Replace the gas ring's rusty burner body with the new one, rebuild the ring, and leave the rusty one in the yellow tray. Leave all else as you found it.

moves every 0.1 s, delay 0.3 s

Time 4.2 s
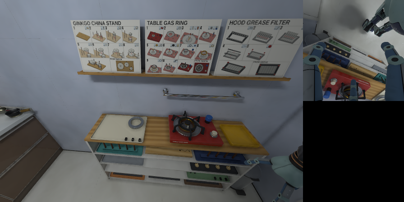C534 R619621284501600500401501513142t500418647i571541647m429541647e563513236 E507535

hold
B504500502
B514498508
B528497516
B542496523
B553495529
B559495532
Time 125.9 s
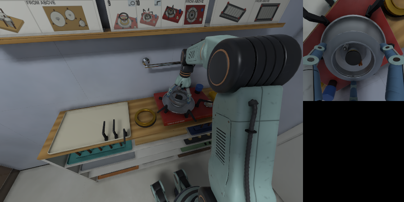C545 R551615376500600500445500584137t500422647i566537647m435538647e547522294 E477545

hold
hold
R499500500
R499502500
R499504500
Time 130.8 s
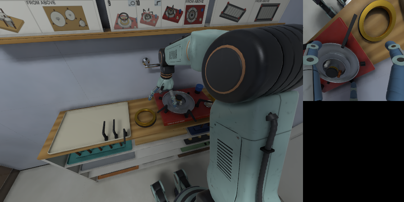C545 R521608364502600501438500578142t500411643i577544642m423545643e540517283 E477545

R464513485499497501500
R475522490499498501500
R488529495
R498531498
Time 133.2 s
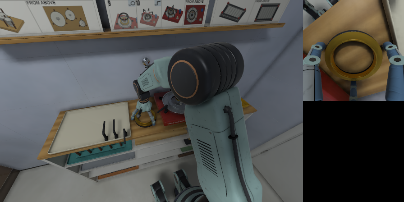C545 R493639352501600500432501573142t500418646i572542645m430540647e527525291 E477545

Rt500504500i496497500m499500500
Rt500501500i499499500m501499500
Rt500506502i490494503m511494503
Rt500513504i481489505m521488504
Rt500519504i474485505m526485504
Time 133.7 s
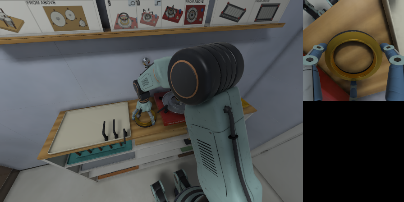C545 R493639352502600500432501573138t500423646i567539646m434538646e527525291 E477545

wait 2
R501496500
R501491500
R500482500
R499474500
R500468500
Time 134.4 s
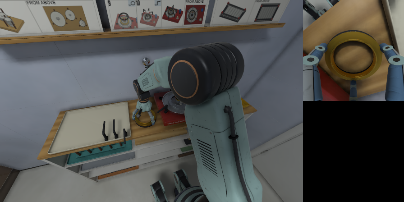C545 R493638352502600500432501573135t500424647i566538647m436537647e527525291 E477545

R500465500
R500466500
R500466500
R501465500
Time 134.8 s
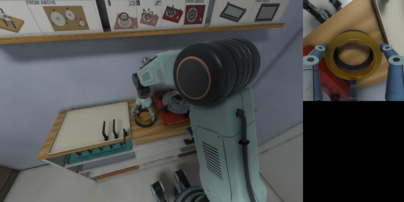C545 R493628352501600500432501573135t500424647i566538647m436537647e530521287 E477545

R505468502
R521478509
R537488516
R545494520500500500500
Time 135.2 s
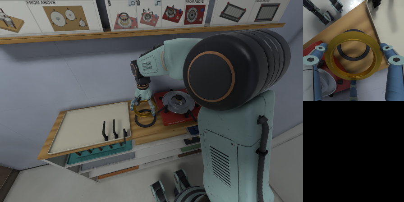C545 R494613352501600500432501573134t500424647i566538647m436537647e533518282 E477545

R548497521
R548499520501500500500i475485504m525487503
R547500520
R547499520
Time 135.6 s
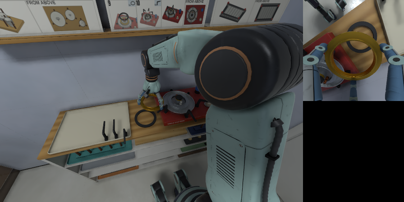C545 R507607358501600500431501573134t500424647i566538647m436537647e537517281 E477545

R548500521
R547502520
R545505519
R538513516
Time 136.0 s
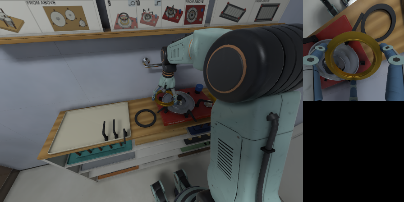C545 R528606366501600501431500573134t500424647i566538647m436537647e542517284 E477545

R530521513500500500500
R516524507
R505522502
R500513500
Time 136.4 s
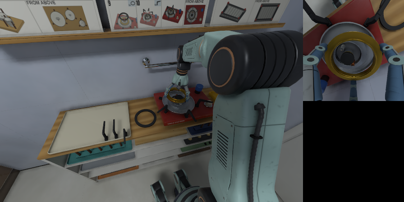C545 R547609374501600501431500573134t500424647i566538647m436537647e546521291 E477545

hold
hold
hold
R499501499
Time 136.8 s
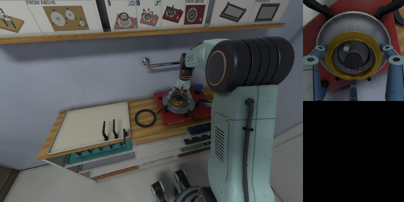C545 R551618376500600500431500573134t500424647i566538647m436537647e548523295 E477545

R499503500500500499500
R499504500
R499504500
R500504500
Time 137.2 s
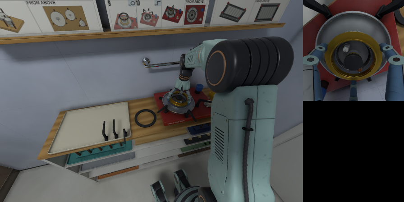C545 R551619376501600501431500573134t500424647i566538647m436537647e547523295 E477545

R500504500
R500503500
R500503500
R501504500
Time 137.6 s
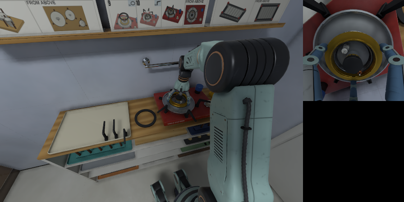C545 R551621376502600501431501573134t500424647i566538647m436537647e547524296 E477545

R500504500
R500499500
hold
hold
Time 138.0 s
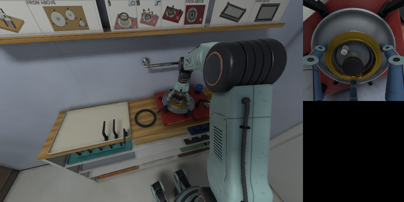C545 R551623376502600501431501573135t500424647i566538647m436537647e547525297 E477545

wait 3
Rt500517503i476485504m523487503
R500500500500500500500t500508502i489493503m511494502
Rt500499500i500501500m499500500
Rt500498500i502501500m498501500
Rt500496500i503502500m497502500
Rt500489496i510506496m490506496
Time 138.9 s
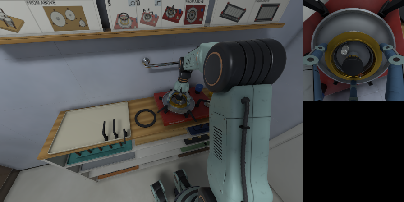C545 R551623376502600500431501573136t500423647i566538647m436537647e547525297 E477545

Rm490506496
Ri506503497
hold
hold
hold
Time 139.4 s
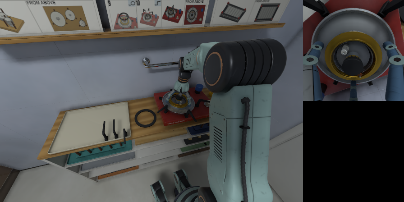C545 R551623376502600500431501573142t500413644i575543644m427542644e547525297 E477545

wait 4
R500493499
R500481499
R496473498
R489471495
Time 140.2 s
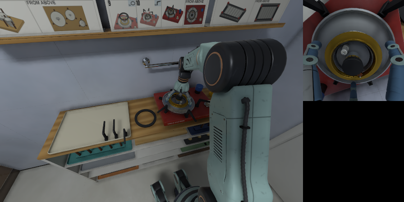C545 R551623376502600500431501573142t500411643i577544643m424544643e547525297 E477545

R476476489
R462484483
R455493481
R453497480
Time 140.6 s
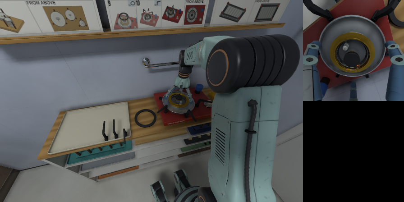C545 R549613375502600501431501573142t500411643i577544643m424544643e546522293 E477545

R453500480
R451500480500501501500
R452500480
R453500480
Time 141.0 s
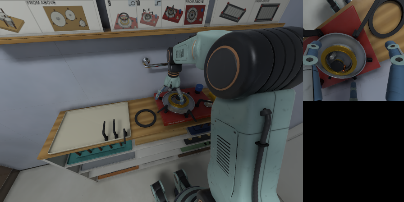C545 R531608368502600501431501573142t500411643i577544643m424544643e542518286 E477545

R453502480
R453504480
R462511484
R477522490
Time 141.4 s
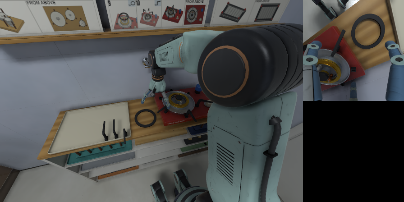C545 R510608359502600501432500573142t500411643i577544643m424544643e537517282 E477545

R491530496
R497533499
R500531500
R501527500500501500500
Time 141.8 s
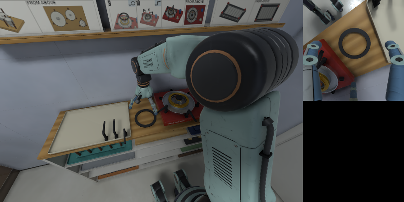C545 R494613352502600501432501573142t500411643i577544643m424544643e533518282 E477545

R500518500
R500508500500500500500
hold
hold
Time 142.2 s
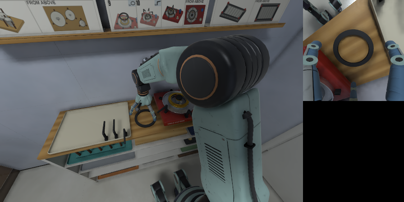C545 R493627352501600500432501574142t500411643i577544643m424544643e530521286 E477545

R500501500
R500508500
R501516500
R501521500
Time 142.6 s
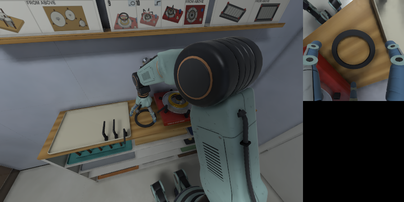C545 R493629352501600500432501574142t500411643i577544643m424544643e529522287 E477545

R501522499
R501519499
R500515500t500510504i494497504m505497503
R500509501
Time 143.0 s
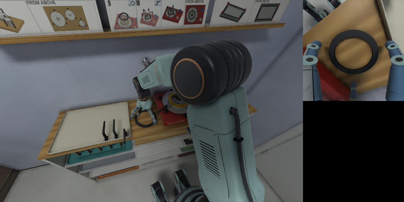C545 R493636352501600500432501574142t500411643i577544643m424544643e528523289 E477545

R500504500t500506503i494497503
Rt500500501i492496502m504498502
R500501500500500500500
Rt500502500i496498501
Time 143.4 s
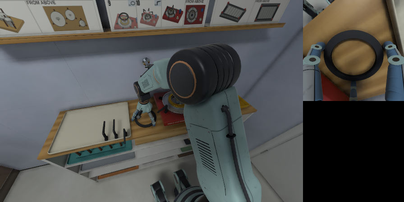C545 R494641352501600500432501574142t500419646i575542645m427542645e527526292 E477545

Rt500504500i494497501m505497501
Rt500504500i498499501
Rt500499500m505497500
Rt500499500m505497500
Rt500504501i493496502m504498502
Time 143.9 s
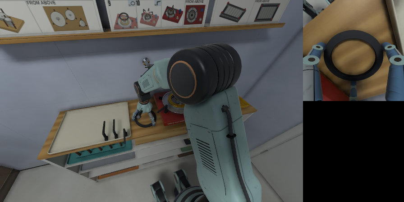C545 R493641352501600501432500574142t500420646i570541645m431540646e527525292 E477545

Rt500512503i484491505m513492505
Rt500519505i475486506m523487506
Rt500520504i472484505m527485505
Ri473484505
hold
R500497500
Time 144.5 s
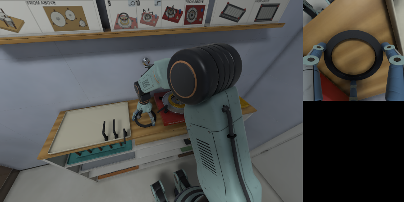C545 R493641352501600501432500574141t500421647i569540646m433539647e527525292 E477545

R500490500
R500479500
R500470500
R500465500
R500463500
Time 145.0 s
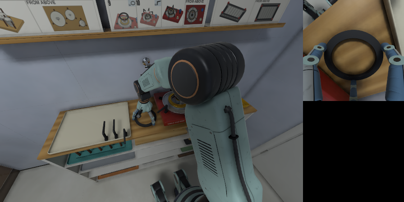C545 R494638352501600500432500574140t500422647i568540646m433539647e528525291 E477545

R500463500
R500463500
R501463501
R507466503
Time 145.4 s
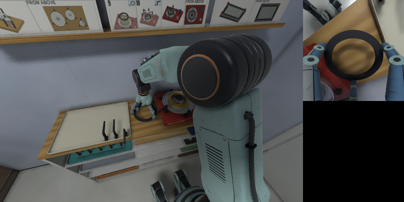C545 R494623352501600501432500574140t500422647i569540646m433539647e531520286 E477545

R524476511
R541488518
R550496522
R552498522
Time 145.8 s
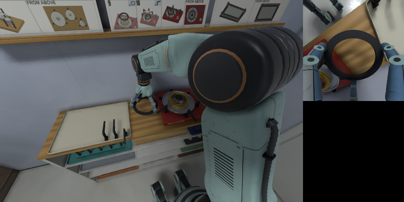C545 R496608353501600501432500574140t500422647i569540646m434539647e534517281 E477545

R552499522
R552500522
R552501522
R551502522500499499500i472484505m525486504
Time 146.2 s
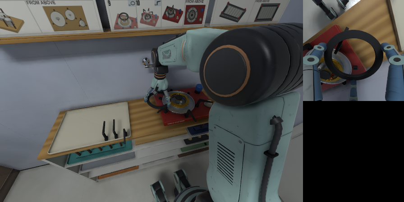C545 R518606362501600500432500574140t500422647i569540646m434539647e539517282 E477545

R550506522
R546512520
R529519513
R513523506
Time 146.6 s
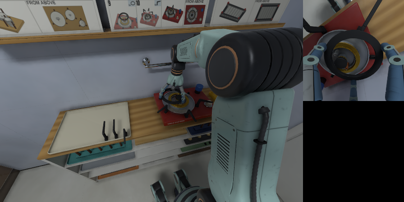C545 R540607372501600500432501573140t500422647i568540646m433539647e544519288 E477545

R503515501
hold
hold
hold
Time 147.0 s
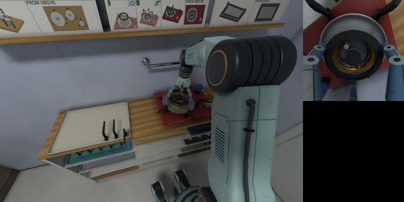C545 R551615376501600500432501573140t500422647i568540646m433539647e547523294 E477545

R499500500
R499502500
R500504500501500500500t499519504m524487504
R500505500
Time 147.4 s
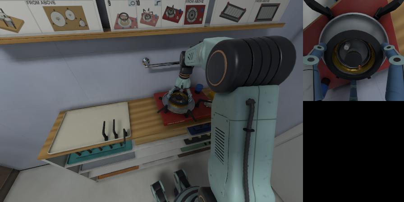C545 R551616376502600500432501573140t500422647i568540646m433539647e547523295 E477545

R500504499
R500504500
R500504500
R500504500500500501500
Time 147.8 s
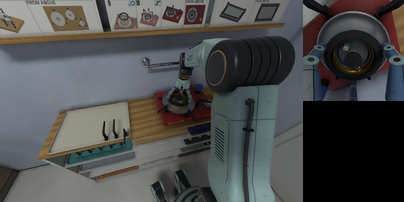C545 R551618376502600501432501573140t500422647i568540646m433539647e547523295 E477545

R500504500
R500504500
R500504500
R500499500
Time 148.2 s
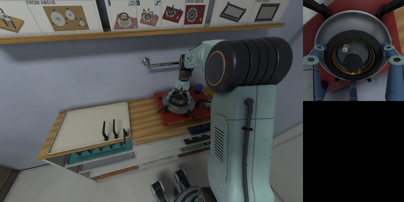C545 R551620376501600501432500573140t500422647i568540646m433539647e547524295 E477545

hold
hold
hold
hold
